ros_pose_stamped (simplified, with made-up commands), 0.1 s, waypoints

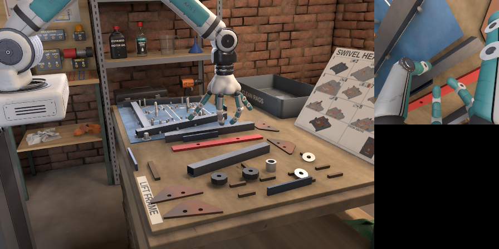R 648 -75 64, 0 0 -100, -2 -100 0, 43, tips 0 -30 147, 113 -37 129, 17 24 146, -17 23 146, -106 -34 136. Base. Camera 246 -982 394, 27 90 -33, 95 -30 -4
pose: {position: {x: 0.6478, y: -0.0749, z: 0.0638}, orientation: {x: 1.000, y: -0.008, z: -0.001, w: 0.002}}
gripper: {position: 0.0427}
thumb: {thumb_x: 0.0000, thumb_y: -0.0296, thumb_z: 0.1467}
index: {index_x: 0.1126, index_y: -0.0366, index_z: 0.1293}
middle: {middle_x: 0.0170, middle_y: 0.0238, middle_z: 0.1465}
ring: {ring_x: -0.0174, ring_y: 0.0235, ring_z: 0.1463}
little: {little_x: -0.1057, little_y: -0.0342, little_z: 0.1355}
base: {forward: 0.0000, left: 0.0000, turn_left: 0.000}

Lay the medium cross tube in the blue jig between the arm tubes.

pose: {position: {x: 0.6475, y: -0.0738, z: 0.0492}, orientation: {x: 1.000, y: -0.008, z: -0.001, w: 0.001}}
gripper: {position: 0.0432}
thumb: {thumb_x: 0.0000, thumb_y: -0.0298, thumb_z: 0.1465}
index: {index_x: 0.1126, index_y: -0.0367, index_z: 0.1292}
middle: {middle_x: 0.0169, middle_y: 0.0237, middle_z: 0.1465}
ring: {ring_x: -0.0180, ring_y: 0.0241, ring_z: 0.1462}
little: {little_x: -0.1093, little_y: -0.0357, little_z: 0.1322}
base: {forward: -0.0005, left: 0.0004, turn_left: 0.000}
